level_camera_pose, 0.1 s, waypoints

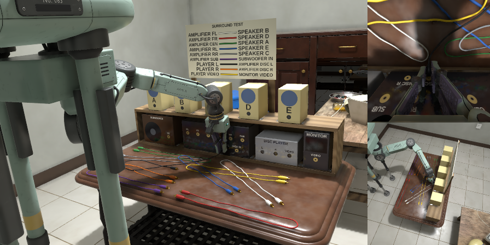R 124 506 1315, 13 97 20, -84 0 55, 11. Base. Camera 562, -2 28 96, 100 8 0
R531626579513597520416500555011 B500500500

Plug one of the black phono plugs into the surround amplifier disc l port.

R532626581514597520417500556000 B501500500
